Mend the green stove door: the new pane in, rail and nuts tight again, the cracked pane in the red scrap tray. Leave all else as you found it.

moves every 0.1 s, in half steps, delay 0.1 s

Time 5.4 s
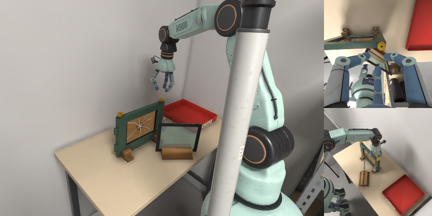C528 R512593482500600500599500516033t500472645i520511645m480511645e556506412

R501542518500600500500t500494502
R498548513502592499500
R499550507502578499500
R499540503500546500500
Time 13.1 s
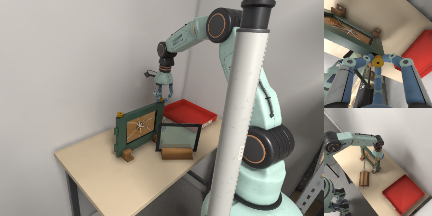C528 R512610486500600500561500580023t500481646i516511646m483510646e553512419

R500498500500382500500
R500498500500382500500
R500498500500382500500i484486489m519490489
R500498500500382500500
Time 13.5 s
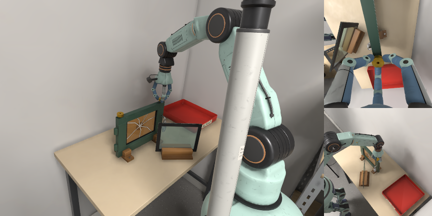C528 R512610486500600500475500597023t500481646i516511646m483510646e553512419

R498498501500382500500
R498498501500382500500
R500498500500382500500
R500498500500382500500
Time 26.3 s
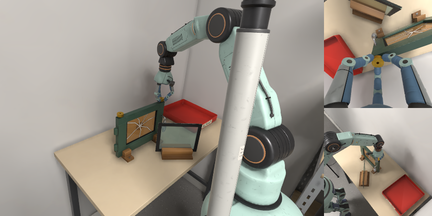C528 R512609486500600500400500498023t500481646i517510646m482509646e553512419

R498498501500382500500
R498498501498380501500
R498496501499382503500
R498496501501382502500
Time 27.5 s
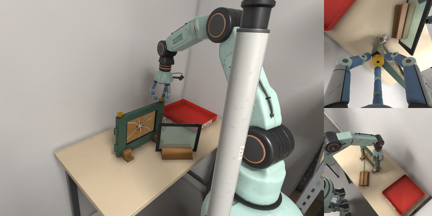C528 R511609486500600500453500412039t500472647i523514646m476513647e553512419

R500500500499618498500
R500500500500618500500
R500500500500616500500
R500500500499618498500
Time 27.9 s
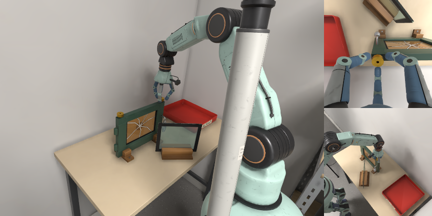C528 R511609486500600500402500482040t500472647i525514647m476514647e553512419

R500500500499618498500
R500500500500618500500
R500500500500616500500t500502499i497499499m503499499
R500500500500616500500t500506498i493496497m508496497
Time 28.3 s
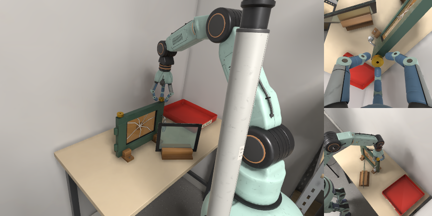C528 R511609486500600500425500566040t500472647i524514647m476514647e553512419

R500500500500616500500t500502499i498499499m503499499
R500500500500616500500t500504499i494497498m506497498
R500500500499618498500t500507498i491495497m509495496
R500500500499618498500t500509497i489494496m511494495
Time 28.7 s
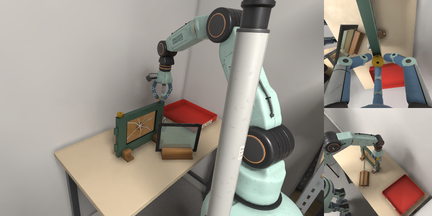C528 R511609486500600500503500600029t500477645i519511645m481511645e553512419

R500500500500618500500t500497502i505502503m495501502
R499498498502618499500t500494503i507504504m493501503
R499500498502618499500t500494503i508504504m493501503
R500500500500618500500t500497501i503502501m497501501
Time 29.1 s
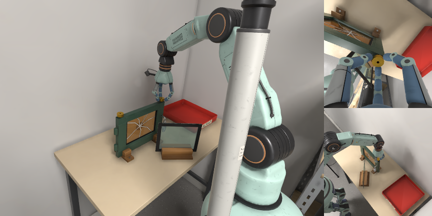C528 R511609486500600500580500560034t500475647i521512647m478512647e553512419

R500500500500618500500t500500499m500500499
R500500500500616500500t500501499i499499499m501500499
R500500500500618500500t500506500i494496499m505497500
R500500500499618498500t500505500i494497499m504498500
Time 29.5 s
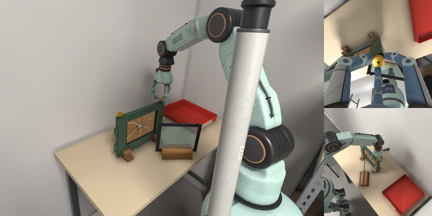C528 R511609486500600500597500474036t500474646i523513647m478513646e553512419

R500500500499564498500t500505500i495497500m504498500
R500500500500470500500t500505500i499500500m505498500
R500500500501404502500t500502499i497498498m503498498
R500500500501384502500t500505498i492495496m507496497
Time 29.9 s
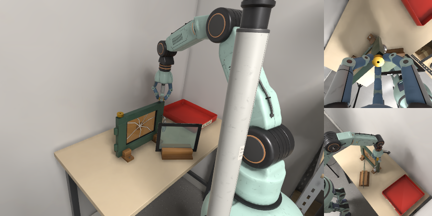C528 R512609486500600500591500459026t500480647i519512647m482510647e553512419

R500500500500382500500t500508496i488491494m511494495
R500500500500382500500t500510495i487491493m513494494
R500500500500382500500i487491493
R500498500500382500500m513494493
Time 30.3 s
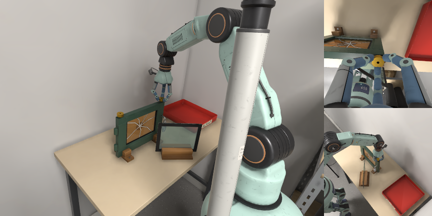C528 R512609486500600500589500546024t500481646i517511646m482509646e553512419

R500498500500384500500
R500498500498384501500i488490494m513495494
R500498500498382501500
R500498500501382502500
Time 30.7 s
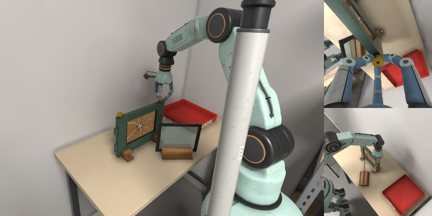C528 R512609486500600500520500598024t500481646i517510646m482509646e553512419

R500498500501382502500
R500498500500384500500
R500498500500382500500
R500498500500382500500
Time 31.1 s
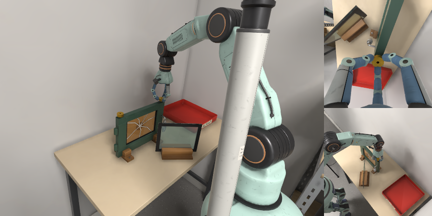C528 R512609486500600500436500577024t500480646i517510646m482509646e553512419

R500498500500382500500
R498498501500382500500
R498498501500382500500
R500498500500382500500
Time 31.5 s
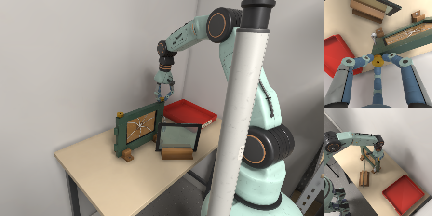C528 R512609486500600500400500498024t500480646i518509646m483509646e553512419

R500498500500382500500
R500498500500382500500
R500496500500382500500
R500496500501384502500
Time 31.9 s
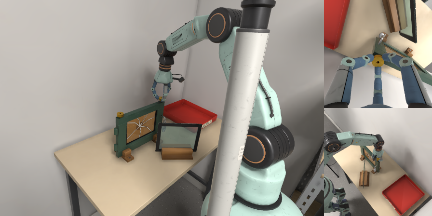C528 R512609486500600500440500420024t500480646i518509647m483510646e553512419

R500498500501384502500
R500498500500384500500
R500498500500408500500
R500498500500456500500
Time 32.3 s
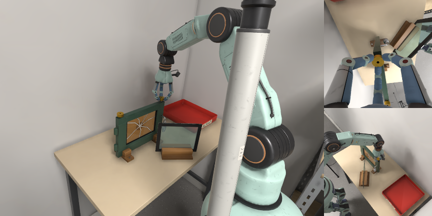C528 R512608486500600500522500402024t500480646i518509647m483510646e553511419

R500500500500488500500
hold
hold
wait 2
R500486500500506500500
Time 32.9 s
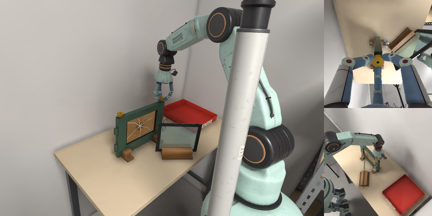C528 R512608486500600500533500405024t500480646i518509647m483510646e553511419

R504474503500514500500
R520468512500526500500i486492493m511493495
R540468523500534500500
R561480535500538500500
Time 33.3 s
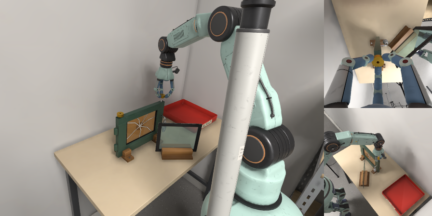C528 R513604487500600500522500402024t500480646i518509647m483510646e555510418

R572502543500542500500
R567538538499550498500
R554570532499556498500
R538596523500560500500
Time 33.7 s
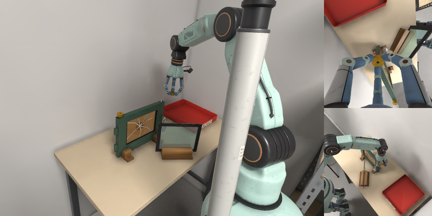C528 R527605495500600500489500401024t500480646i518510647m483509646e559511422

R524612514502562499500
R513618507502560499500
R508620502502556499500
R504620500500554500500
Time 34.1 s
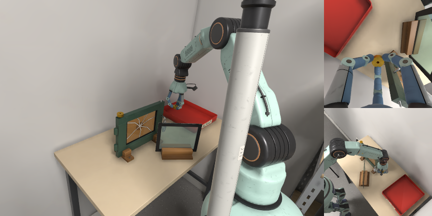C528 R533628499500600500446500416024t500480646i518510647m483509646e559520431

R502618499500552500500
R499610498502548499500
R499596498502542499500
R499572498500532500500
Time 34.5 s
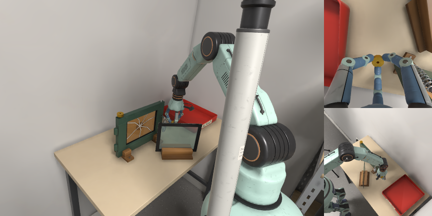C528 R534654499500600500417500444024t500480646i518510647m483509646e555533440

R500550500500520500500
R500532500
R502520499501502502500t500507497i490493495m509496496
R500510500t500502499i496498499m503498499
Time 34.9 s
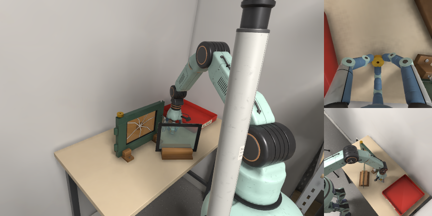C528 R534667499500600499409500458024t500480646i518510647m483509646e553541445

Rt500499500i501501500m499500500
Rt500497500i503502500m497502500
Rt500495500i505503500m496503500
Rt500491500i508505500m492505500
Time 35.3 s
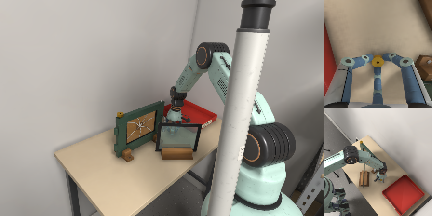C528 R534668499500600500409499459027t500478646i519511647m481510646e553541445

Rt500493500i506504500m494504500
hold
Ri501501500
hold
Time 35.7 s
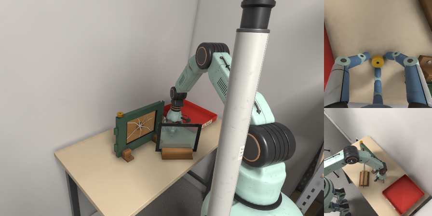C528 R534668499500600500409500458044t500470646i526515647m474514646e553541445

hold
hold
hold
R500502500
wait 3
R501486502500510500500
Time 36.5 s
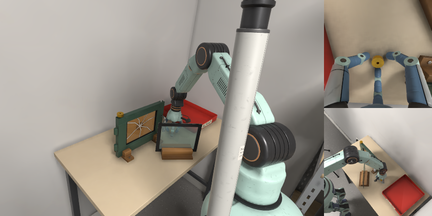C528 R534668499500600500409500458044t500470646i526515647m474515646e553541445

R501468502500522500500
R500440500499540498500
R500414500499558498500
R500392500500574500500
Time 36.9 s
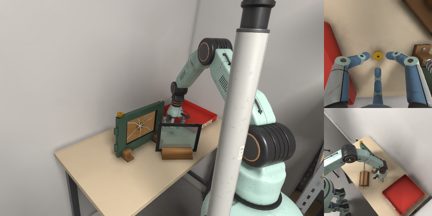C528 R534659499500600500402500480044t500470646i526515647m474515646e554537443

R500380500500584500500
R495374496499590498500
R488374491499596498500
R476382481500602500500
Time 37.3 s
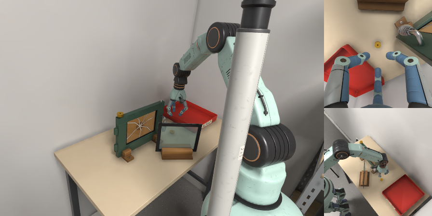C528 R533632498500600500410500544044t500470646i526515647m474515646e558522433

R465392469498608501500
R450408455498610501500
R438426445499608498500
R424446433499608498500
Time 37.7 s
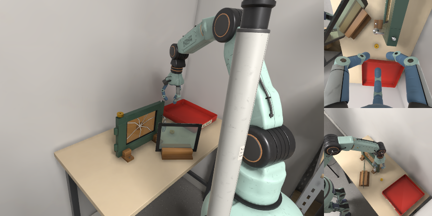C528 R524610490500600501470499595044t500470646i526515647m474515646e558511421

R413464422498606501500
R409480418498600501500
R408492416500594500500
R405498416500592500500
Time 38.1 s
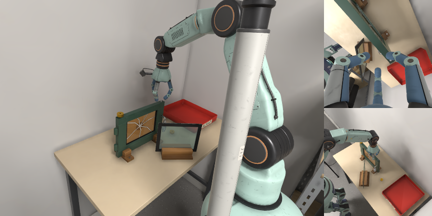C528 R506603473500600500545499589044t500470646i526515647m474515646e554506411

R404500414498590501500
R407504415498588501500
R408504416500590500500
R410506417500590500500
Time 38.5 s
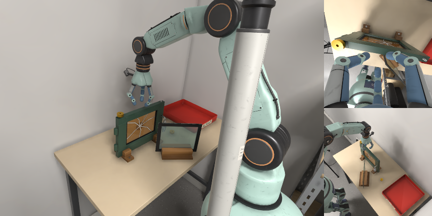C528 R485603454501600500591499541044t500470646i526515647m474515646e547506405

R417510425499584503500
R436516442499572503500
R458520462500554500500
R480522481500530500500
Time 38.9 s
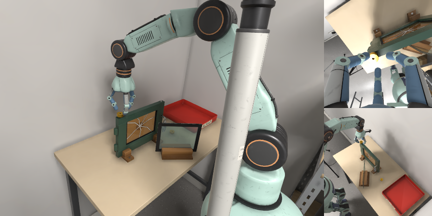C528 R469605439500600500599500483044t500470646i526515647m474515646e539509401

R495518496
R501512502
hold
R500502500
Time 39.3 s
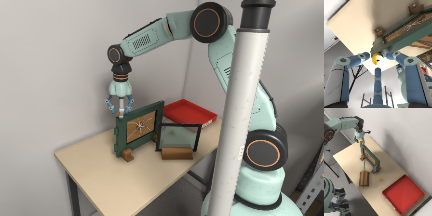C528 R467609438500600500597500475044t500470646i526515647m474515646e536510401

hold
hold
R501506502t500503501i497498500m503499501
R499508503500502500500t500503500i495497499m504498499
R499506503t500503500i496498500m504498500
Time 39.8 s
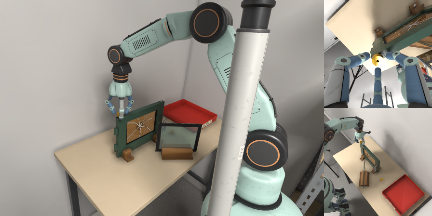C528 R467610438500600500597500475042t500471647i525514647m475514647e536510401

Rt500509500i493496500m507496500
Rt500506498i493496497m508496497
Rt500503500i497498500m503498500
Rt500504500i501500500m503498500
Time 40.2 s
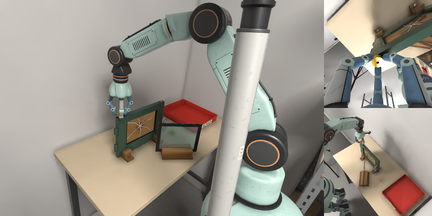C528 R467610438500600500597500475027t500478646i519511646m482510645e536511401

Rt500504499i495497498m504498499
Rt500509496i487492494m512493494
Rt500512494i483490491m516491491
Rt500509496i487493494m512493494
R500498500500492500500i488493494
R498498501500450500500i488492494m512493494
